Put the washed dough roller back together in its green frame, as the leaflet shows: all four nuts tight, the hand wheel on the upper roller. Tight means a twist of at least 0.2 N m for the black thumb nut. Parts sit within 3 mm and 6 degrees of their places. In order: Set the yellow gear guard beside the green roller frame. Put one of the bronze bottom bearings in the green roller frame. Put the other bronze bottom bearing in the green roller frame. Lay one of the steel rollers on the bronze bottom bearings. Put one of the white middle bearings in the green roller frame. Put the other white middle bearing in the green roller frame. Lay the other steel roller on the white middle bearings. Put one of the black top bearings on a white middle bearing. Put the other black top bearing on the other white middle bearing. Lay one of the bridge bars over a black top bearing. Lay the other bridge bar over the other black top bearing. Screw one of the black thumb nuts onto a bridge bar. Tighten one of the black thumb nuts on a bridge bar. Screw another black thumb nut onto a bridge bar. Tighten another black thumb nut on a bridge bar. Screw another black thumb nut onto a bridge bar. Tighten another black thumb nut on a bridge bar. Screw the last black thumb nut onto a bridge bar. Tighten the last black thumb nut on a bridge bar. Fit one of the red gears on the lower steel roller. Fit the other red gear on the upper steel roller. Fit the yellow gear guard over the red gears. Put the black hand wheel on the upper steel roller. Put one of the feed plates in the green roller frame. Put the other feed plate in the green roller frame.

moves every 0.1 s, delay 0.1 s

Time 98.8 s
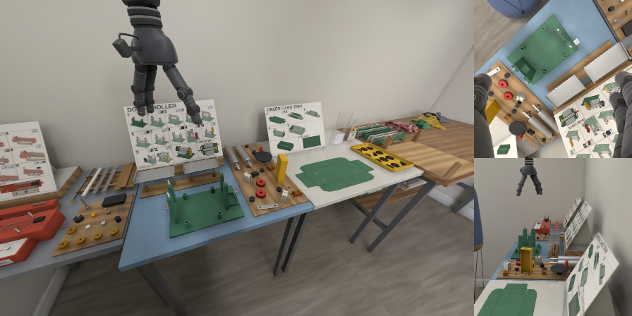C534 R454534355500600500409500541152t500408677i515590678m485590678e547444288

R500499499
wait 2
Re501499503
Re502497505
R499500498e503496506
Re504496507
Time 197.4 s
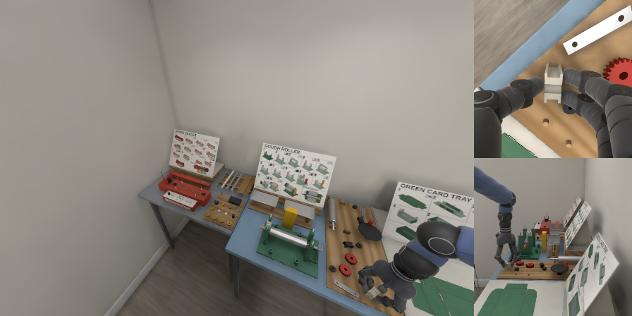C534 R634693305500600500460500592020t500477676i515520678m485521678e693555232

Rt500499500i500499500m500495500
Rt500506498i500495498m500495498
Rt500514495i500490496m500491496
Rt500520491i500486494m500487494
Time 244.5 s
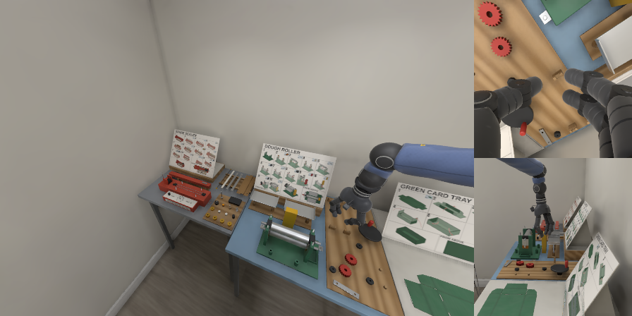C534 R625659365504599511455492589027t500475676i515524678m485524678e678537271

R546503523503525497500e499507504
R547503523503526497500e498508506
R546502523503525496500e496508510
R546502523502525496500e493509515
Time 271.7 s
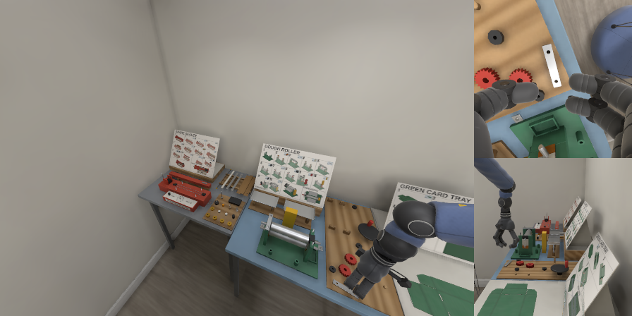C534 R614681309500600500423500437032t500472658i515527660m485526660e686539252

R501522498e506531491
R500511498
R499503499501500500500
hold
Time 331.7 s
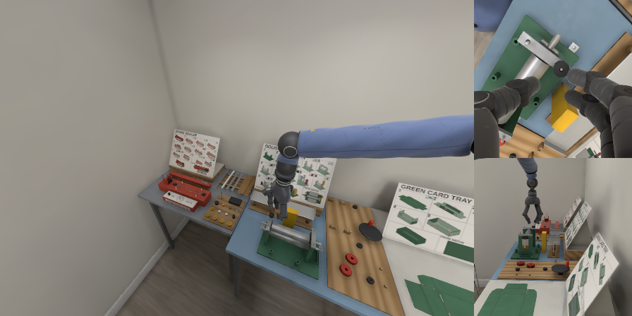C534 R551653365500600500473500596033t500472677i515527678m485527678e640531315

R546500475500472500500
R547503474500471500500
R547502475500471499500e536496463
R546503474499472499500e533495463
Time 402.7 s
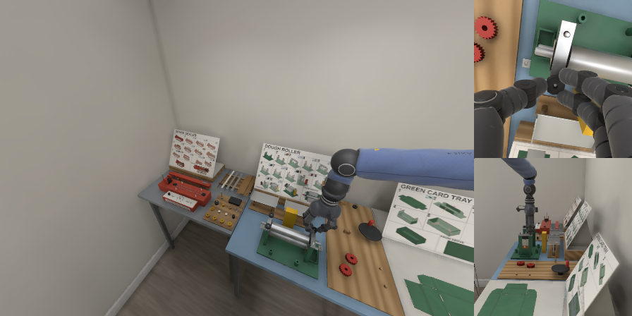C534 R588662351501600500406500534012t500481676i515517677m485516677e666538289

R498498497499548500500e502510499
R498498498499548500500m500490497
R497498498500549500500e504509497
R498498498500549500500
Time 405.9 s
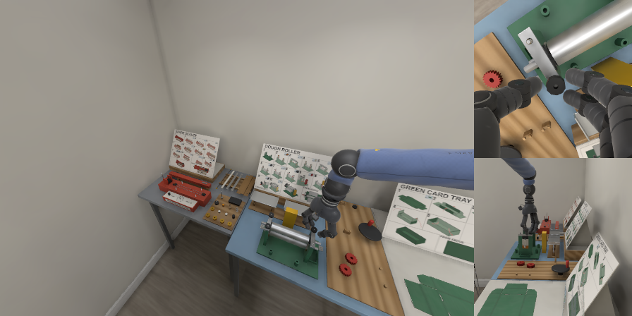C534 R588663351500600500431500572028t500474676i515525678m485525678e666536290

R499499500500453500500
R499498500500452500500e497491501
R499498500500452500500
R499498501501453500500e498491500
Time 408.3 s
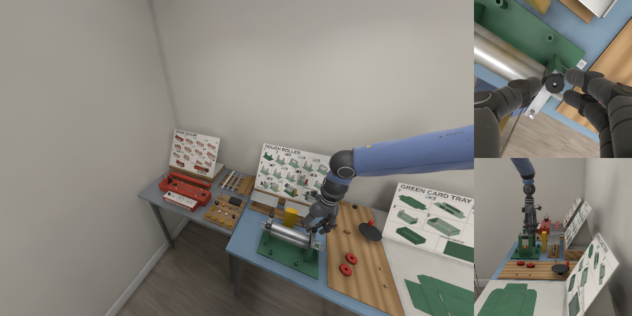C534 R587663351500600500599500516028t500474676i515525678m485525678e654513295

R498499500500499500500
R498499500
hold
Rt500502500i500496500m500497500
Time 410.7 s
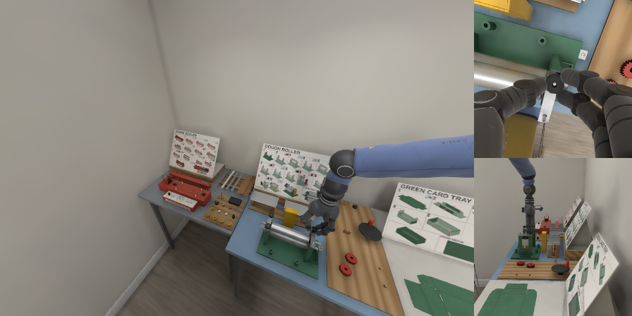C534 R587663352500600500595500470013t500480676i515518677m485515677e660523293

R500498500500548500500
R500498500500548500500
R501499500500549500500e505512497
R501498500500549499500
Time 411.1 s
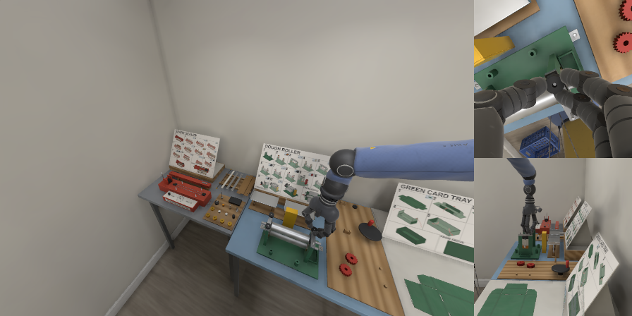C534 R587663352500600500544500410013t500481676i515518677m485515677e663529292

R501498499499548499500
R501498499499547500500e506510496
R501498499500545500500e503501497
R501498498500546499500
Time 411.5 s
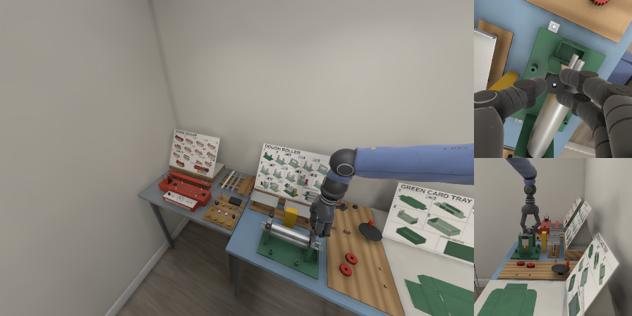C534 R587663352500600500475500403013t500481676i515518677m485515677e664532291

R501498498500547499500e503507498
R501498497499548500500
R501498497499548500500e505510496
R500499497500548500500
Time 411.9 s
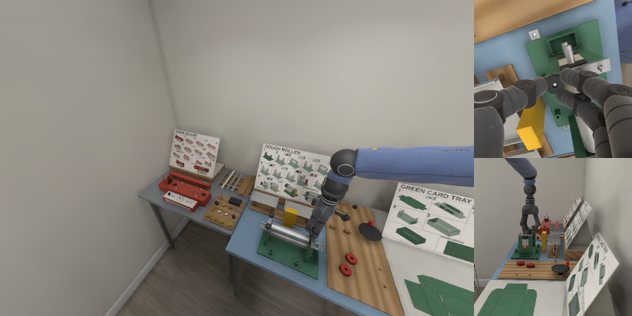C534 R588663352500600500418500443013t500481676i515518677m485516677e666535290

R500498496500548499500
R499498496499548499500e504510498
R499499497499548500500e503508498
R498498497500548500500
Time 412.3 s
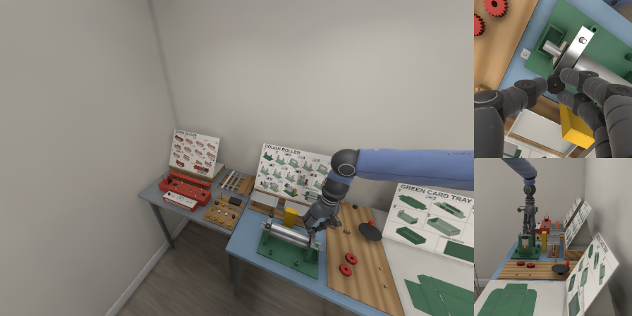C534 R588663352500600500401500511013t500482676i515518677m485516677e667539289

R498498496500548500500
R498498497499548500500e504509497
R498498497499548500500
R497498497499547500500
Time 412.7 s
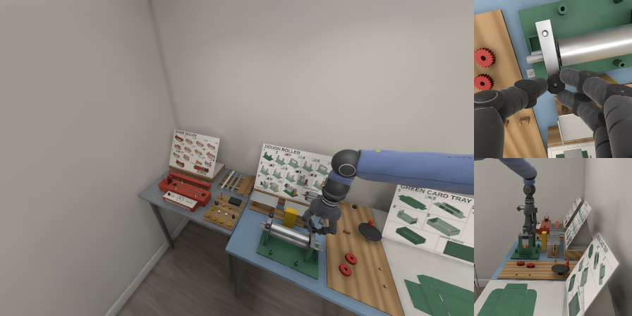C534 R588663351500600500427500568012t500482676i515518677m485516677e668543288

R497498498500548500500e502509498
R497498498500548500500
R497498498500545500500e499502500
R497498499499537500500e496486503
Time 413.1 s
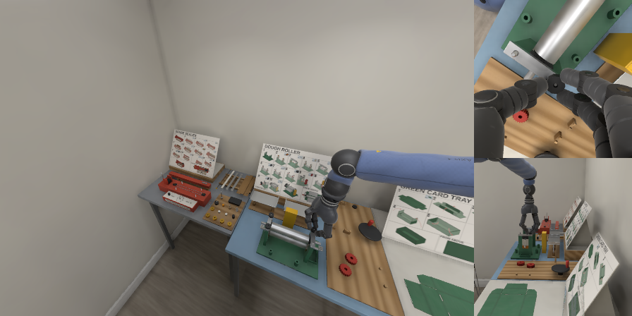C534 R587663351500600500490500599012t500482676i515518677m485516677e668546288

R497498499499526500500e494478504
R498498499500513500500
hold
hold
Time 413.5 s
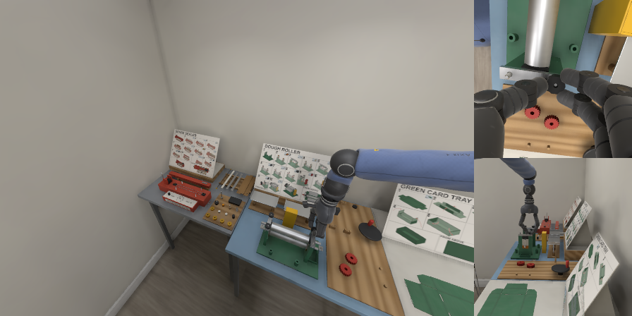C534 R587663351500600500530500595012t500482676i515518677m485516677e667539289

Rt500509496i500492497m500491497
Rt500504499i500497499m500496499
Rt500499500i500501500m500501500
Rt500498500i500502500m500502500
Rt500497500i500503500m500503500
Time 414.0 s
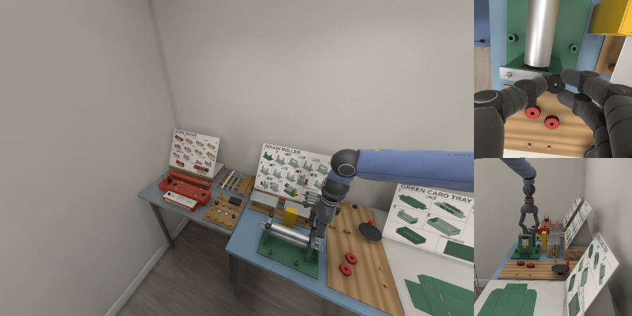C534 R587663351500600500530500595015t500481676i515520678m485517678e667540289

Rt500496500i500504500m500504500
Rt500495500i500505500m500506500
Rt500496500i500504500
Ri500501500
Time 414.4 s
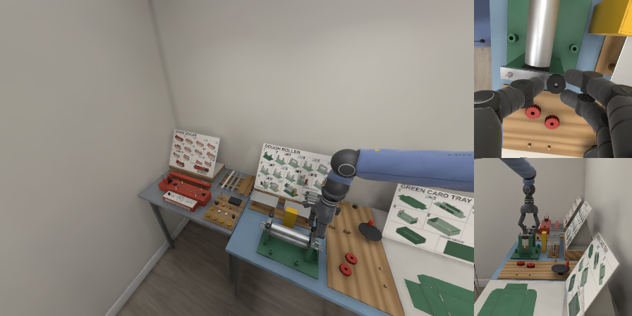C534 R587663351500600500530500595023t500477676i515524678m485522678e667540289

hold
Rt500499500
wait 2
R498498500500491500500
R499498500500479500500
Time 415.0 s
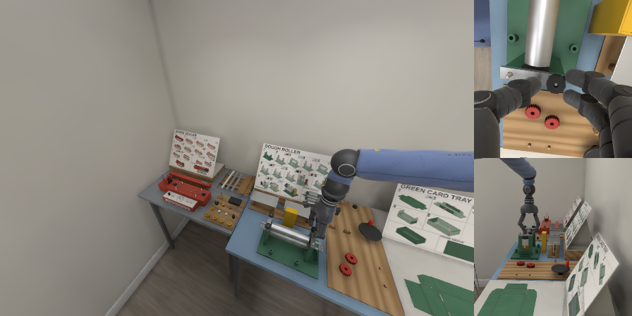C534 R587663351500600500529500596028t500474676i515525678m485525678e667540289

R499499500500467499500e499493501
R500499499500458500500
R499498500500454500500
R500499499501453500500e499493499
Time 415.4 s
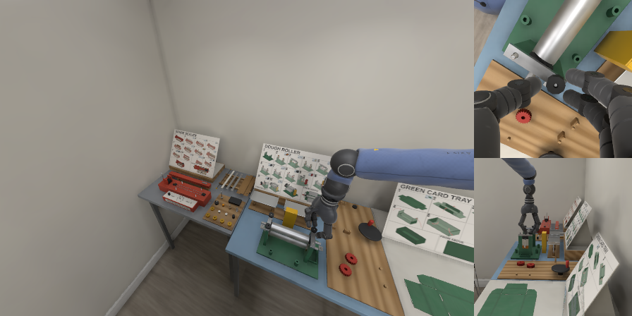C534 R587663351500600500468500595028t500474676i515525678m485525678e666537290

R500499500501453500500
R500498500500453500500e497491501
R499499500500453500500
R499498501500452500500e497491501
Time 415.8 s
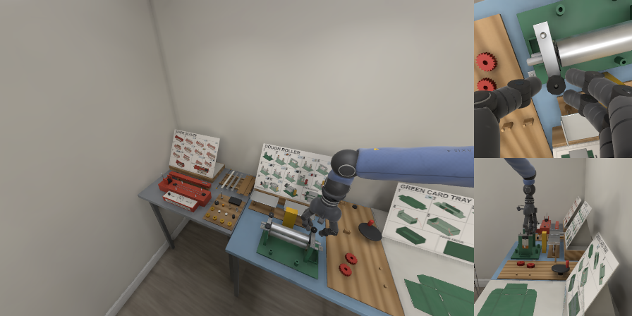C534 R588663351500600500419500558028t500474676i515525678m485525678e665533290

R499498500500452500500
R498498500500451500500e496490502
R498499500500451500500
R499499501501451500500e495489502
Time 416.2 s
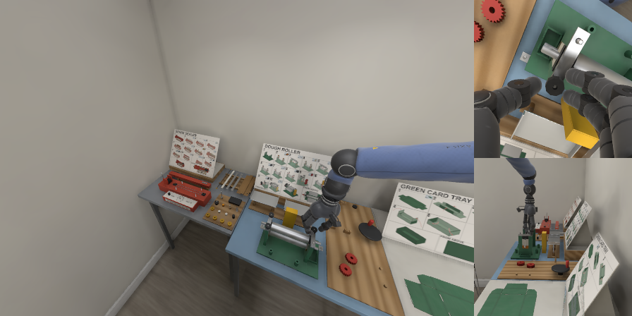C534 R588663351500600500401500490028t500474676i515525678m485525678e663529291

R498499501501450500500
R498498500500451500500
R498498500500451500500e495492503
R498499500500451500500
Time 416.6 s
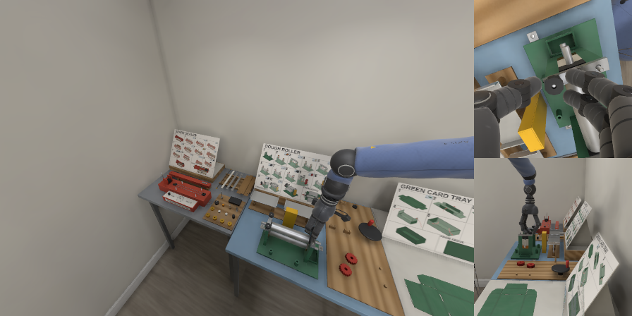C534 R588663352500600500433500426028t500474676i515525678m485525678e661524292

R497499500501450500500e494490503
R498499500501451500500
R498498500500451500500e494488502
R498498499500451500500
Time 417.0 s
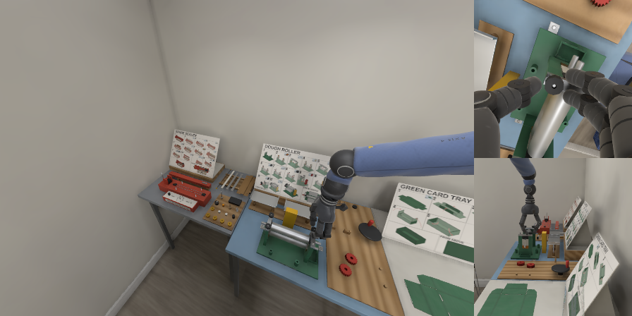C534 R587663352500600500510500401028t500474676i515525678m485525678e657518294

R497498499500451500500e493489503
R498498498500451500500
R498499498500451500500e494489502
R498499499501451500500
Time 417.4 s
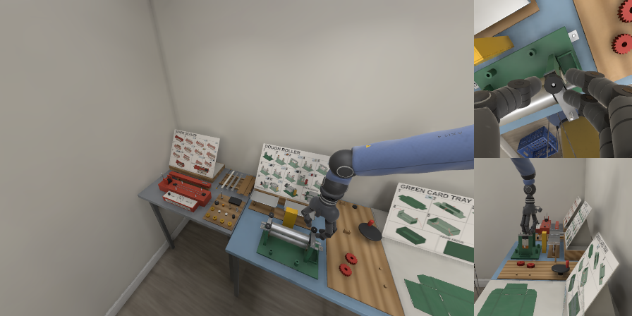C534 R587663352500600500568499427028t500474676i515525678m485525678e654514295

R498498499501451500500e492488502
R498499498500451500500
R498498499500452500500
R499499499500461500500e506507498
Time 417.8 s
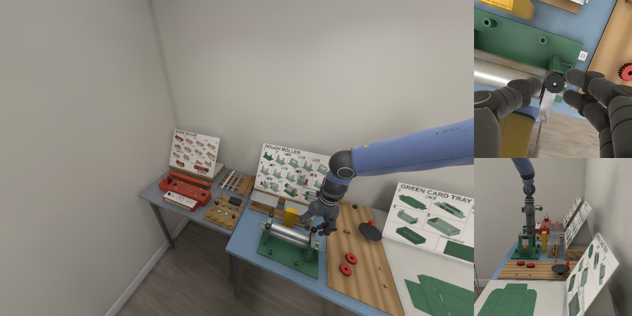C534 R587663351501600500600499492028t500474676i515525678m485525678e650508297

R499499499500471500500e515519495
R500500498500485500500
R499499499500495500500
hold
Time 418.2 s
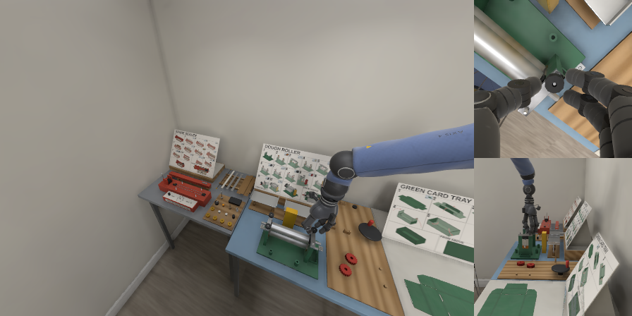C534 R587663351500600500596500527028t500474676i515525678m485525678e653511296

R498498500
Rt500504500i500496500m500495500
R499499500e507510497
R499500499t500504500i500496500m500495500e509515497
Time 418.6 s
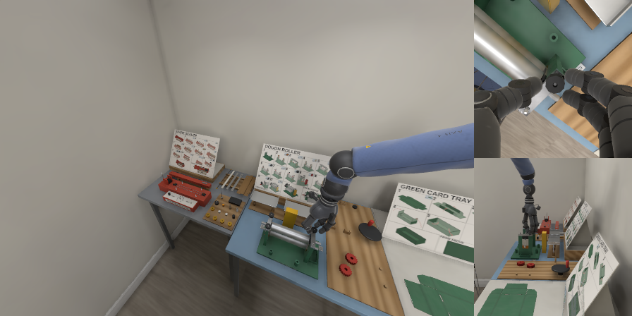C534 R587663351501600500596499527024t500476676i515523678m485523678e653511296

Rt500504500i500496500m500495500
R499499500500503500500t500504500i500496500m500495500
R498499500500513500500t500499500i500499500m500495500e508515497
R498499500500525500500i500501500m500495500
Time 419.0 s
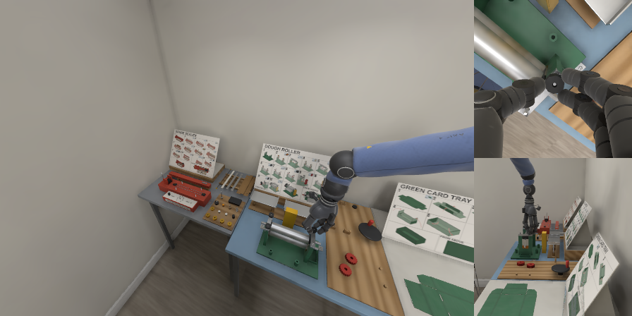C534 R587663351500600500597500523017t500479677i515520678m485517678e655515295

R499499500500536500500t500505499i500496499m500497499
R499498501500544500500t500514495i500490496m500492496
R499499501500548499500t500521491i500484494m500486493e506513499
R499499501500549499500t500522490i500485494m500485493
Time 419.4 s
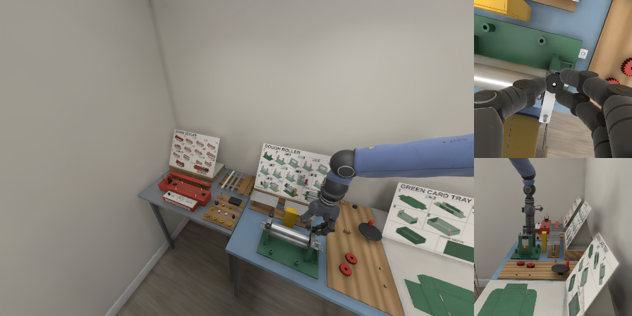C534 R587663351500600500594500467012t500480676i515517677m485514677e659521293

R499499501500549499500m500486494e506512498
R500498501500549500500
R501498500500549500500e505512497
R501498500500549500500
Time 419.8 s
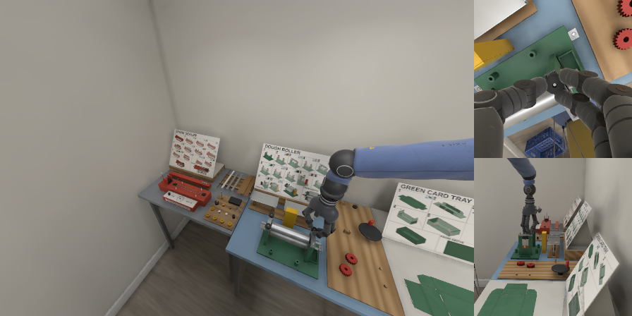C534 R587663352500600500540500408011t500481676i515517677m485513677e662527292

R501498499500549500500
R502498499499549499500e506512497
R502498499499548499500
R501498498500545499500e503508498
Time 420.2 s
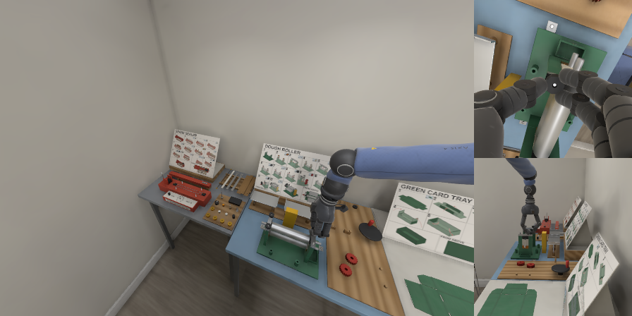C534 R587663352500600500477500403011t500481676i515517677m485513677e664531291

R501498498500545500500e502499497
R501498497500546500500
R501498497499548499500e505508497
R501498496499549500500e504509497
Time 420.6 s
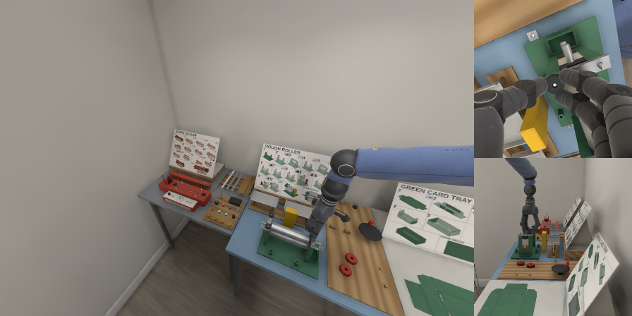C534 R588663352500600500420500440011t500482676i515517677m485514677e665533290

R500498496500549500500e503508497
R500498496500549499500
R499498496499548500500
R499498496499548500500e503511498
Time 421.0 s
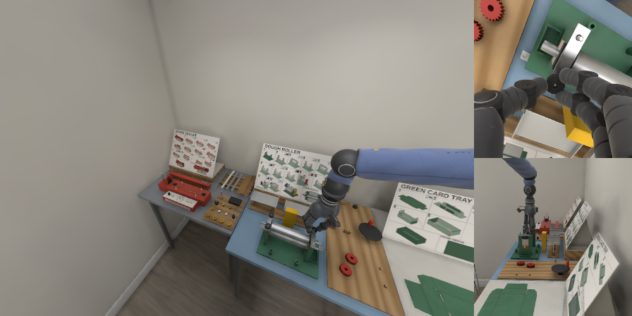C534 R588663352500600500402500518011t500482676i515517677m485514677e666538289

R498498496499549500500e503509498
R497498496500549499500e504511498
R497498496500548499500e502509499
R497498497499545500500e500500500
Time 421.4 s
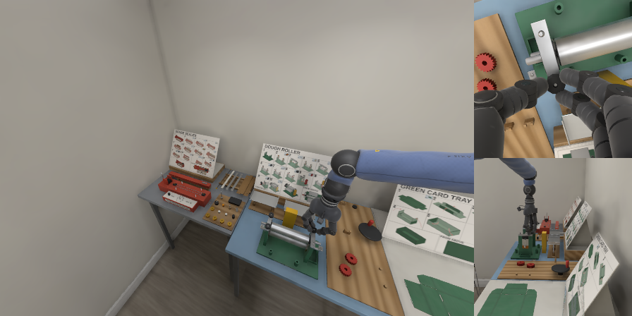C534 R588664351501600501432500573011t500483675i515518677m485515677e667541289

R497498498499541500500e497486502
R497498498500536500500t500519492i500484494e496484502
R497498498500531500500
R497498498500525500500
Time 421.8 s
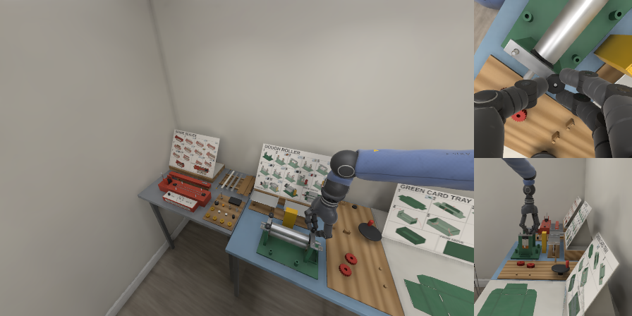C534 R588663351500600500489500599011t500482676i515517677m485515678e666537290

R498498499500520500500e501503499
R498498499499512500500
hold
R498498499500501500500t500519491m500482493
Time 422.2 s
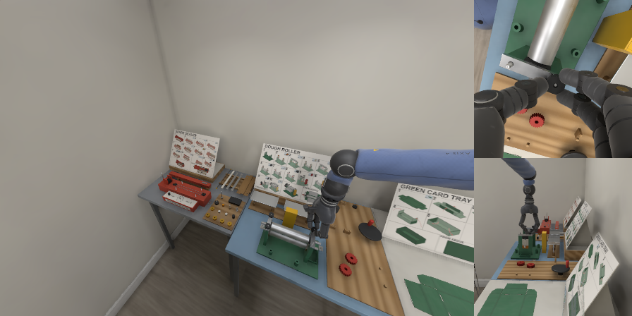C534 R587663351500600500507500600011t500482676i515517677m485516678e666537290

hold
Rt500516493i500487495m500485494
Rt500507497i500495498m500493497
Rt500499500i500501500m500501500
Rt500498500i500502500m500501500
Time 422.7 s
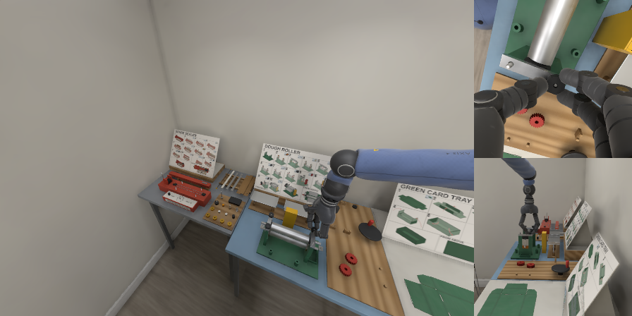C534 R587663351500600500507500600013t500482676i515518677m485517678e666537290

Rt500497500i500503500m500502500
Rt500496500i500504500m500503500
Rt500493500i500508500m500508499
Ri500508500m500509499
